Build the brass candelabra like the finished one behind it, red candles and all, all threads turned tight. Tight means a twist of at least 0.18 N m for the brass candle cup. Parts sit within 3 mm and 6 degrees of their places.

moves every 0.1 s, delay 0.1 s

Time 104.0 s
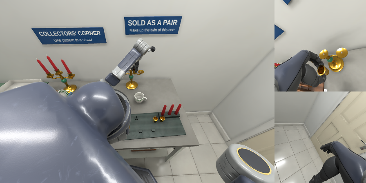C546 R620617212500600500582500557096t515488623i521606624m504606625r487607622l472604602e567583258 L492605410500600499552499415022t515474624i524435625m507438626r490457556l478458551e452592343 E555546

L489496526501482500500e517484513
L490497523501482500500e518483512
L491498520501481500500
L493498518501481501500
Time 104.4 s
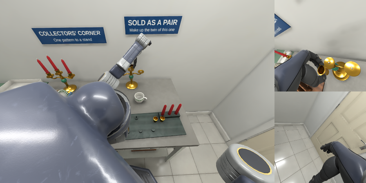C546 R620617212500600500583500556096t515488623i521606624m504606625r487607622l472604602e567583258 L487604422501600499574499433022t515474624i524435625m507438626r490457556l478458551e459585348 E555546

L494499516501482501500
L496500513501482500500
L497501509501482500500
L499501505500484500500
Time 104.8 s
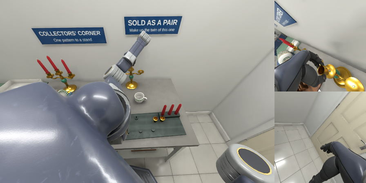C546 R620617212500600500583500557096t515488623i521606624m504606625r487607622l472604602e567583258 L485605429500600500590500456022t515474624i524435625m507438626r490457556l478458551e469578352 E555546

L500501502500487500500
L500500500501492500500
hold
hold
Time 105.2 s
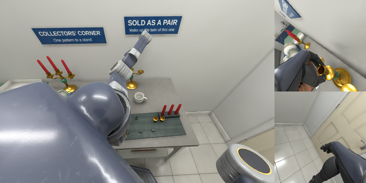C546 R620617212500600500583500557096t515488623i521606624m504606625r487607622l472604602e567583258 L485605431500600500596500472022t515474624i524435625m507438626r490457556l478458551e477572354 E555546

hold
L498504497
L497509496
L497509497
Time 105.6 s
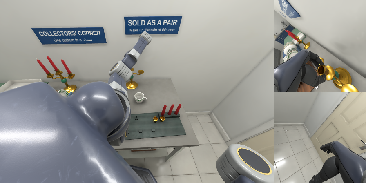C546 R620617212500600500583500556096t515488623i521606624m504606625r487607622l472604602e567583258 L485607431500600500596500471022t515474624i524435625m507438626r490457556l478458551e476573354 E555546

L498507498
L499507498
L500506498500500501500
hold
